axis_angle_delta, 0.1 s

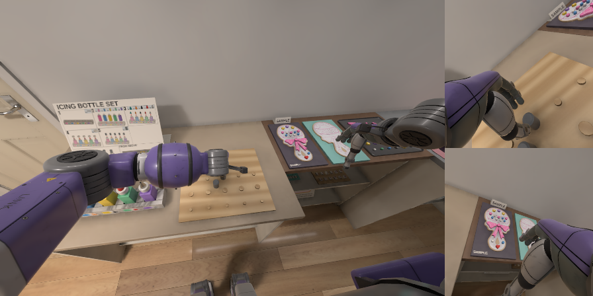R 332 -450 1062, 0 0 -100, 88 -48 0, 96, tips 15 -12 123, 21 106 124, 4 106 125, -13 107 122. L 430 -69 895, 0 0 -100, -98 20 0, 36, tips 15 -21 124, 24 -73 125, 7 -72 125, -10 -40 66. Base. Camera 85 -12 1429, 65 -10 -75, -15 -99 0

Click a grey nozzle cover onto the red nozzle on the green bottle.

right position: 0.0 0.0 0.0; thumb: 0.0 0.0 0.0
left position: 0.0 0.0 -0.2; gripper: 3.6; thumb: 0.0 0.1 0.0; middle: 0.0 -0.1 -0.1; ring: 0.0 -0.1 -0.1
